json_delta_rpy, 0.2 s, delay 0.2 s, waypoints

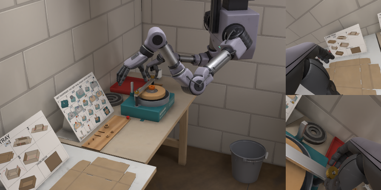R 388 -417 186, 0 -1 -100, 83 -55 0, 31, tips 14 23 124, 22 68 125, 5 69 125, -12 43 55, -28 40 51. L 593 425 527, 0 0 -100, -100 0 0, 96, tips 15 12 123, 26 -105 124, 5 -106 125, -16 -106 122, -40 -102 103. Base. Camera 725 1995 1202, -10 -90 -43, -99 12 -1

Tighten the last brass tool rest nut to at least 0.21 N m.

{"right": {"position": {"x": -3.4, "y": 2.0, "z": 0.6}, "rotation": {"roll": 1.1, "pitch": -0.1, "yaw": 51.2}, "grip": 0.34, "thumb": {"thumb_x": -0.4, "thumb_y": -0.8, "thumb_z": 0.2}, "index": {"index_x": -0.3, "index_y": 1.0, "index_z": 0.0}, "middle": {"middle_x": 0.0, "middle_y": 0.8, "middle_z": 0.0}, "ring": {"ring_x": 0.0, "ring_y": -1.0, "ring_z": 5.0}, "little": {"little_x": 1.0, "little_y": -2.0, "little_z": 5.0}}, "left": {"position": {"x": -0.1, "y": -0.4, "z": -0.7}, "rotation": {"roll": 0.0, "pitch": -0.1, "yaw": 0.0}, "thumb": {"thumb_x": -0.1, "thumb_y": 0.0, "thumb_z": 0.0}}, "base": {"forward": 0.2, "left": 0.4, "turn_left": 0.0}}
